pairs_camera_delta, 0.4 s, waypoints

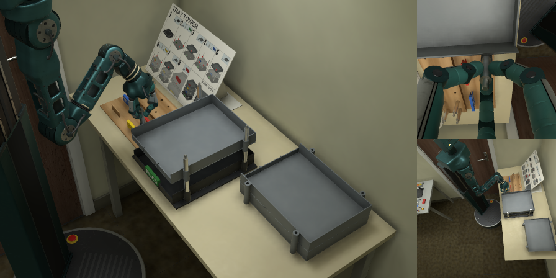R -221 -86 1804, 0 72 70, -100 1 -1, 9, tips 0 -13 151, 10 6 152, -12 7 152. Base. Camera 1363, 0 -73 -68

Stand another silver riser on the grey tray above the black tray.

position x=+0 y=+1 z=+1 rotation rx=+0.0 ry=+0.0 rz=+0.0 grip=+4 thumb thumb_x=+0 thumb_y=-3 thumb_z=+1 index index_x=+2 index_y=+1 index_z=+0 middle middle_x=-2 middle_y=+1 middle_z=+0 | base forward=+0 left=+0 turn_left=+0.0
